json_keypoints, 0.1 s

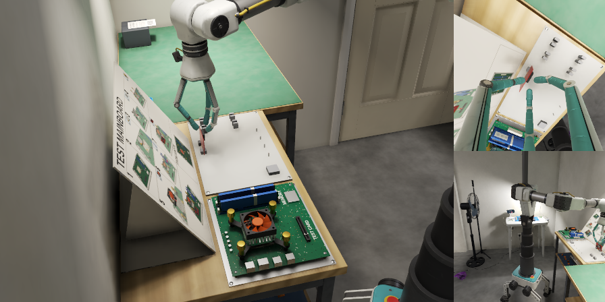R 652 -30 73, 0 0 -100, -83 -56 0, 24, tips 0 -18 199, 16 9 200, -16 9 200. Camera 211 796 681, 33 -73 -60, -92 -38 -6
{"arm": {"points": [652.2, -31.0, 192.9, 670.2, -18.1, 73.0, 634.1, -42.7, 72.9], "thumb": [0.0, -17.8, 199.3], "index": [16.0, 9.1, 199.5], "middle": [-16.1, 9.4, 199.6]}}

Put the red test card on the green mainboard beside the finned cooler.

{"arm": {"points": [651.4, -30.3, 190.7, 669.6, -18.0, 70.7, 633.4, -42.7, 70.7], "thumb": [0.0, -17.5, 199.0], "index": [15.8, 9.2, 199.7], "middle": [-16.2, 9.5, 199.6]}}
